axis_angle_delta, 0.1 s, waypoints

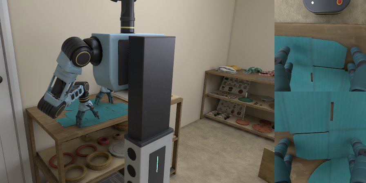R 597 -232 22, 0 14 -99, 1 99 14, 112, tips 18 -66 131, 19 66 131, -19 66 131, -19 -66 131. L 377 33 22, 0 -15 -99, 0 99 -15, 112, tips 19 66 131, 19 -66 131, -19 -66 131, -19 66 131. Base. Camera -687 622 565, 70 -65 -28, -68 -74 2

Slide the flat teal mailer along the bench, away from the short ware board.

right position: -0.7 0.6 0.0; rotation: 0.80 0.56 -0.23 0.2; thumb: 0.0 0.1 0.0; index: 0.0 0.0 0.0; middle: 0.0 0.0 0.0; ring: 0.0 0.1 0.0
left position: 0.5 -0.4 0.0; rotation: -0.97 0.25 -0.03 0.3
base: 0.1 0.0 0.0
